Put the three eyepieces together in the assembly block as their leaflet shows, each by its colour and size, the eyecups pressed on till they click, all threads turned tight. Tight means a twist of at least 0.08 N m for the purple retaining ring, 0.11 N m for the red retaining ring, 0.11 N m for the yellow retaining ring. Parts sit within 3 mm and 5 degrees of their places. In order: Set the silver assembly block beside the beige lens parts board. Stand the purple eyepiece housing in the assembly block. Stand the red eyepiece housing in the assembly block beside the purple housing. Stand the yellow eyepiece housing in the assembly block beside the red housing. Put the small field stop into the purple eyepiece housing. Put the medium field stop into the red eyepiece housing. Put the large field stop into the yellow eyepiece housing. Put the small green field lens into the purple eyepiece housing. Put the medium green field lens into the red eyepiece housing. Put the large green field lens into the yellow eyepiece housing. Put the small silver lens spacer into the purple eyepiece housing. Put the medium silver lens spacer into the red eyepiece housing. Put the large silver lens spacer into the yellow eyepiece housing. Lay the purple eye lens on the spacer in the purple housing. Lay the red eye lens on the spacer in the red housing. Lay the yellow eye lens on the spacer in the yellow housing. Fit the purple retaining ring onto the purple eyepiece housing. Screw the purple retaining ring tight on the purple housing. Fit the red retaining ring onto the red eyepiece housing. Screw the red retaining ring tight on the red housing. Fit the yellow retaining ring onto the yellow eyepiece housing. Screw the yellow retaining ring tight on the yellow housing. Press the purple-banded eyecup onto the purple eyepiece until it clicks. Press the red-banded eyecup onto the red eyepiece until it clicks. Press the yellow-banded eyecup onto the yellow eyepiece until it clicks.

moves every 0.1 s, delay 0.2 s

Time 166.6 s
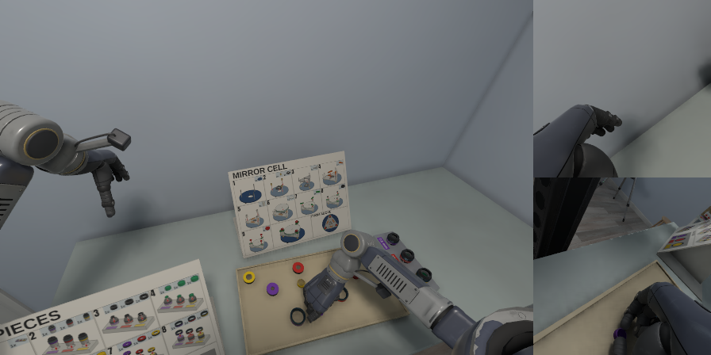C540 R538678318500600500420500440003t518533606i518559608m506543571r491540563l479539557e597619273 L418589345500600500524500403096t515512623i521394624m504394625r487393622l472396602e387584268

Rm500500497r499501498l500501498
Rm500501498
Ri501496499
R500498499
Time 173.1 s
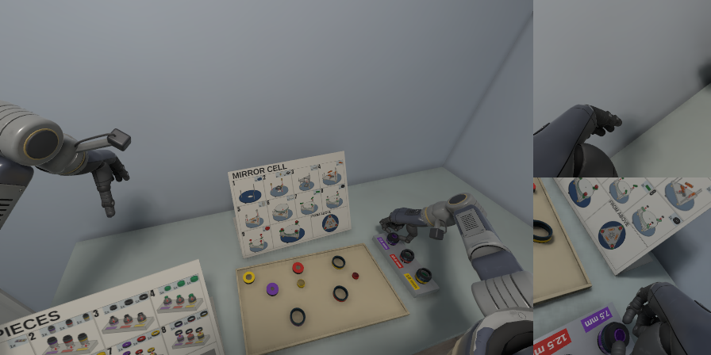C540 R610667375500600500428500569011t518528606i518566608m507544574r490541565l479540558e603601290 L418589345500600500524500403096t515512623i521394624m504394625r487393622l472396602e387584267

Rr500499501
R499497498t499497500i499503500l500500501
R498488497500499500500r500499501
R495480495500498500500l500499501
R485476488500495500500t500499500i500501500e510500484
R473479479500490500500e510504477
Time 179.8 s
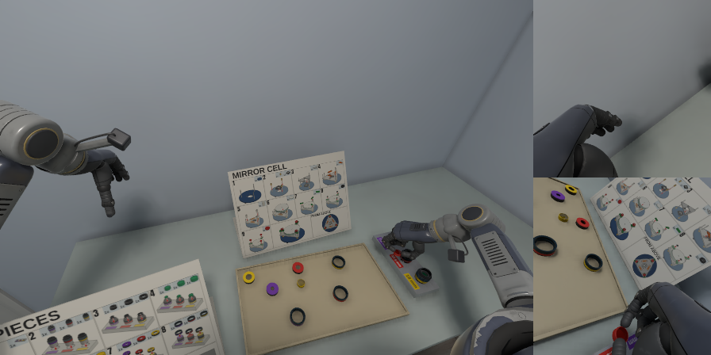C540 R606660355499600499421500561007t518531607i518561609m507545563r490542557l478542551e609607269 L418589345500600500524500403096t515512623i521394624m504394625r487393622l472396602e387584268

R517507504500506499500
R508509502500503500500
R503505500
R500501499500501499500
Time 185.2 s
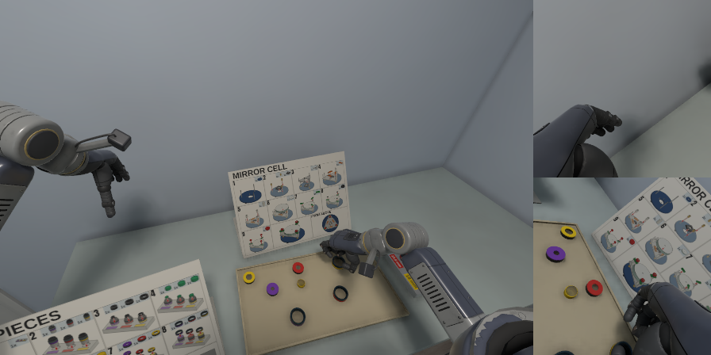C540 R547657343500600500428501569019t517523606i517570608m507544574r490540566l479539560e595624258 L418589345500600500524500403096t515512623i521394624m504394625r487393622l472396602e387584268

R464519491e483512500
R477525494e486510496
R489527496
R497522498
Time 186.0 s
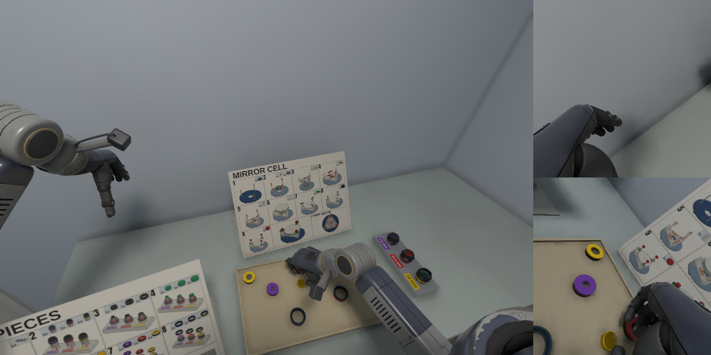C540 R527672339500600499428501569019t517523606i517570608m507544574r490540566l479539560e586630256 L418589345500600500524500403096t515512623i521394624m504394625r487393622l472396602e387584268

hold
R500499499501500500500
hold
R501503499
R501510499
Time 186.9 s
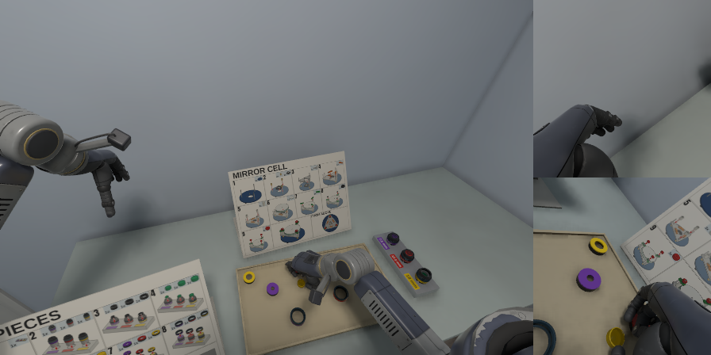C540 R527676339500600500428500569019t517523606i517570608m507544574r490540566l479539560e586630255 L418589345500600500524500403096t515512623i521394624m504394625r487393622l472396602e387584268

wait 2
R500500499
Rt501504500i501496500
Rt501505500i501495500
Ri501495500
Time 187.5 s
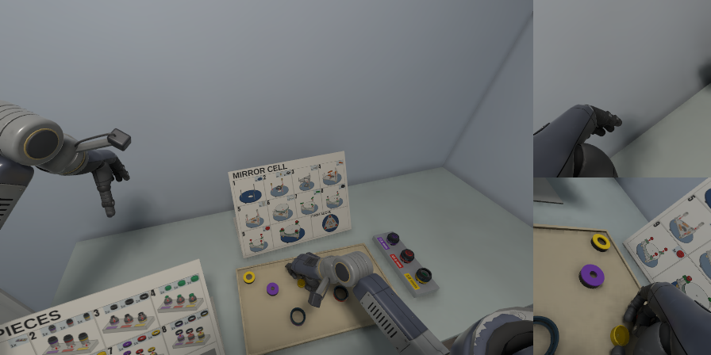C540 R527678339500600500428500569018t517524606i517570608m507544574r490540566l479539560e586630255 L418589345500600500524500403096t515512623i521394624m504394625r487393622l472396602e387584268

Ri500495500
Rt500502500i500495500
Ri500495500
Rt499499500i500499499
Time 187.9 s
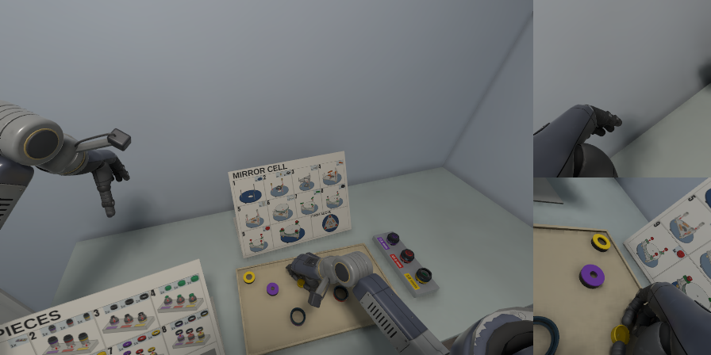C540 R527678339500600500428500569010t518528606i518563608m507544574r490540566l479539560e586630255 L418589345500600500524500403096t515512623i521394624m504394625r487393622l472396602e387584268

Rt500501499i501498498m500500499r500500499l500500499
Rt500503498i501496497m500500497r500500497l501500497
Ri501497499
Rt500503499i500497499m500500497r500500497
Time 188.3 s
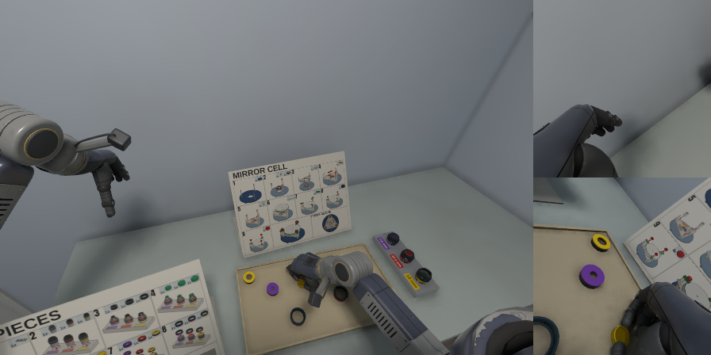C540 R527678339500600500428500569010t517528606i518562607m507544573r490540565l479539559e586630255 L418589345500600500524500403096t515512623i521394624m504394625r487393622l472396602e387584268

Rt500501499m500500497r500500497l500500497
Rm500500497l500501498
Rr500501498
hold
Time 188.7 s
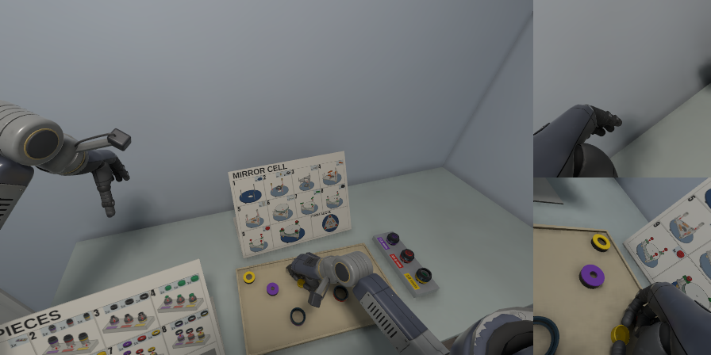C540 R527677339500600500428500569010t518528606i518563608m507544569r490540561l479539555e586630255 L418589345500600500524500403096t515512623i521394624m504394625r487393622l472396602e387584268

R501500499
R502500499
hold
hold
hold
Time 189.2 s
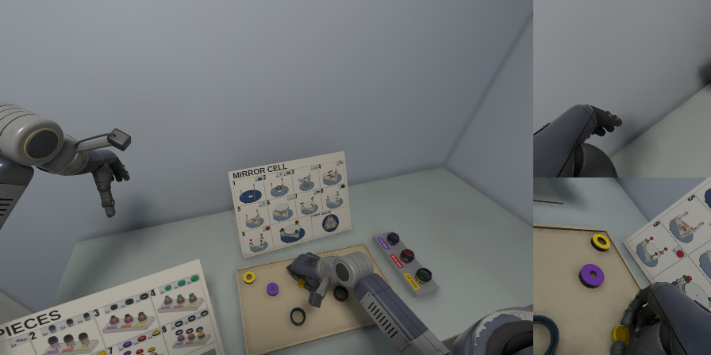C540 R528678339500600500428500569010t518528606i518563608m507544568r490541560l479540555e586630255 L418589345500600500524500403096t515512623i521394624m504394625r487393622l472396602e387584268

R500494499
R501486499
R502478500
R506473501
R515471504
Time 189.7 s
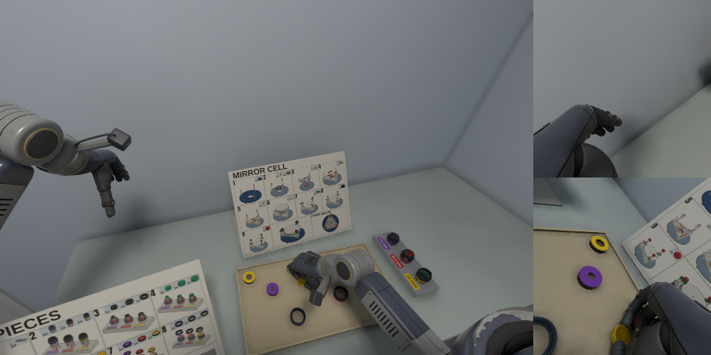C540 R528674339500600500428500569010t518528606i518563608m507544568r490541561l479540555e587629256 L418589345500600500524500403096t515512623i521394624m504394625r487393622l472396602e387584268

R526472508
R537480512
R545489515
R549495516
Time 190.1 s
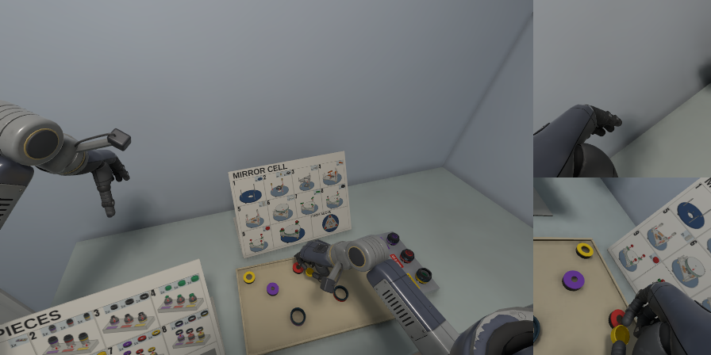C540 R536662342500600501428500569010t518528606i518563608m507544568r490541560l479540555e593625259 L418589345500600500524500403096t515512623i521394624m504394625r487393622l472396602e388584268

R550498516
R550500514
R550500511e514486503
R551500506e514487501
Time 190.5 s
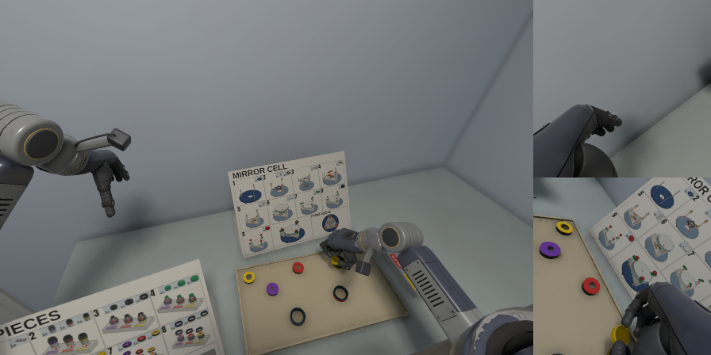C540 R558660349500600500428500569010t518528606i518563608m507544568r490541560l479540555e599620260 L418589345500600500524500403096t515512623i521394624m504394625r487393622l472396602e387584268

R552499501e511489498
R551499495e509491495
R550500490e508491494
R550500486e508492493
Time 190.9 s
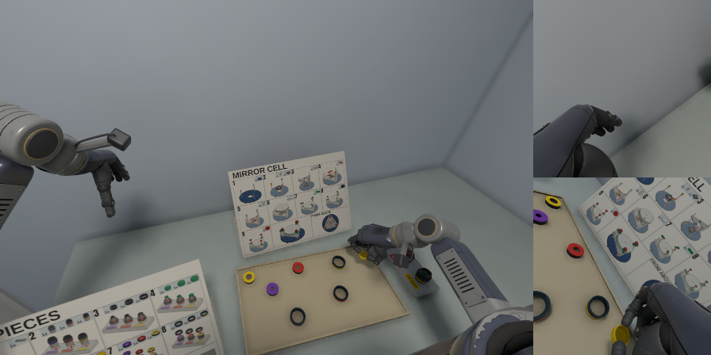C540 R580660352500600500428500569010t518528606i518563608m507544568r490541560l479540555e604615258 L418589345500600500524500403096t515512623i521394624m504394625r487393622l472396602e387584268

R549499485e508492494
R546500485e508491496
R542500486
R535501488
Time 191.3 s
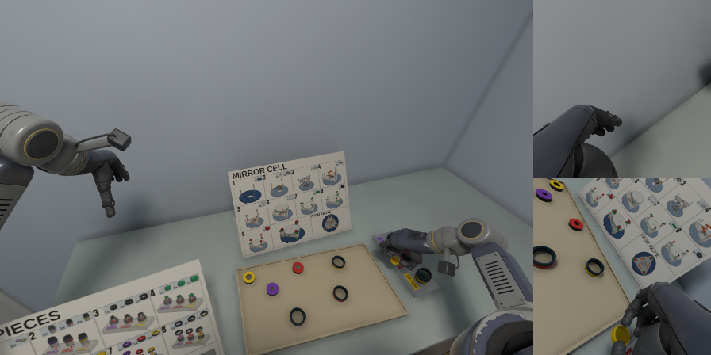C540 R602660346500600501428500569010t518528606i518563608m507544568r490541560l479540555e608611255 L418589345500600500524500403096t515512623i521394624m504394625r487393622l472396602e387584268

R528503490
R519505493
R511506495
R505504497
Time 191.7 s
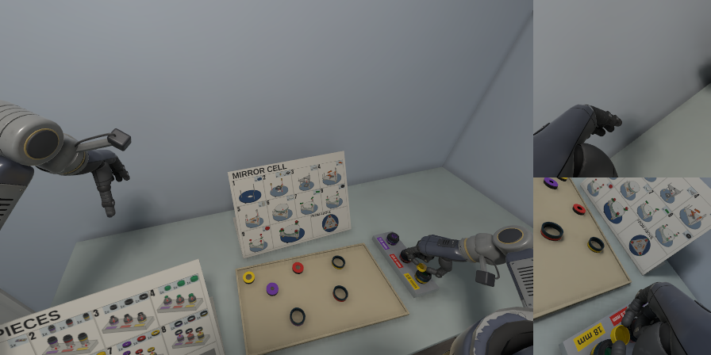C540 R617661342500600501428500569010t518528606i518563608m507544568r490541560l479540555e609609255 L418589345500600500524500403096t515512623i521394624m504394625r487393622l472396602e387584268

hold
hold
hold
hold
R499499499
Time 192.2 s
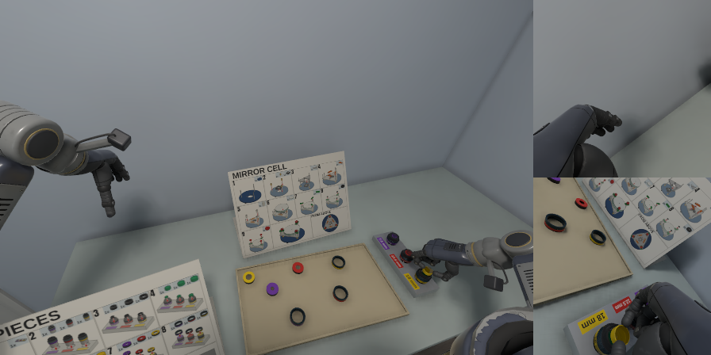C540 R619663341500600500428500569010t518528606i518563608m507544568r490541560l479540555e609609256 L418589345500600500524500403096t515512623i521394624m504394625r487393622l472396602e387584268

R499498499
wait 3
R499501499
R499502499
R499503499
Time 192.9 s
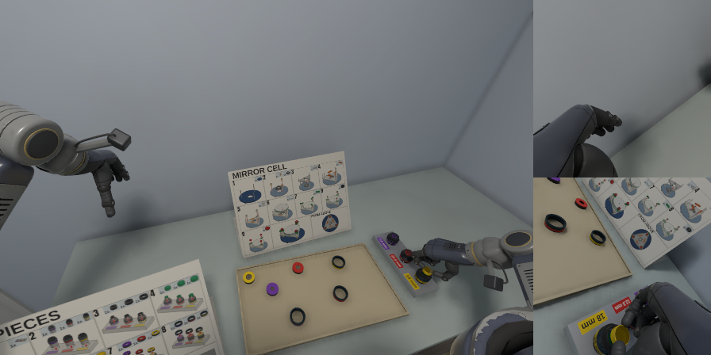C540 R619663341500600500428500569010t518528606i518563608m507544568r490541560l479540555e609609256 L418589345500600500524500403096t515512623i521394624m504394625r487393622l472396602e387584268

R499504499
R499503499
R500502499
hold
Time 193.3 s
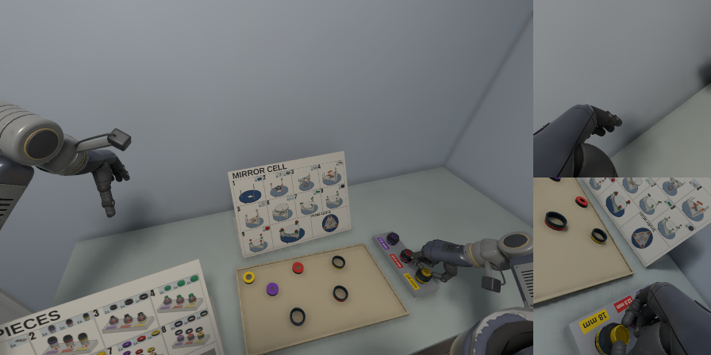C540 R619665341500600500428500569010t518528606i518563608m507544568r490541560l479540555e609610256 L418589345500600500524500403096t515512623i521394624m504394625r487393622l472396602e387584268

hold
R499499499
hold
Ri500498500
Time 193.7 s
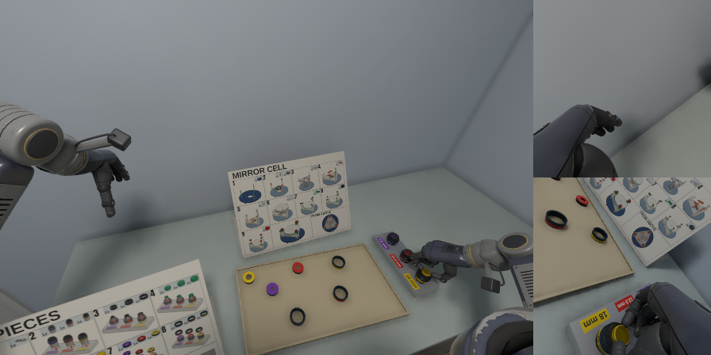C540 R619665341500600500428500569010t518528606i518563608m507544568r490541560l479540555e609610256 L418589345500600500524500403096t515512623i521394624m504394625r487393622l472396602e387584268

Ri500499500
Rt500499500i500501500
Rt500497500i500502499
Rt500495501i500504500
